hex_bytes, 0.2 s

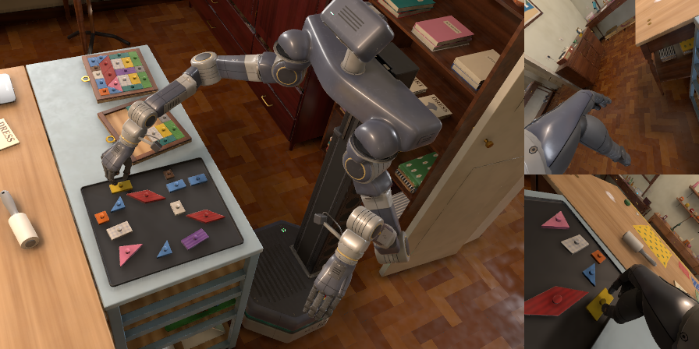R -287 1244 991, 0 100 0, -70 0 -72, 10, tips 15 29 125, 15 65 126, 6 43 74, -10 40 66, -21 39 59. L 308 1126 574, 0 100 0, 54 0 84, 96, tips 15 12 123, 21 -106 124, 4 -106 125, -13 -107 122, -28 -104 102. Base. Camera 1296, 11 75 65, 99 -14 0

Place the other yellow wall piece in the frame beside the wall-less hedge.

7F28018B1800800800E44800800800800800800800800800800800800800800800800800800800800800000800800800800800800800800800800800800800800800800800800
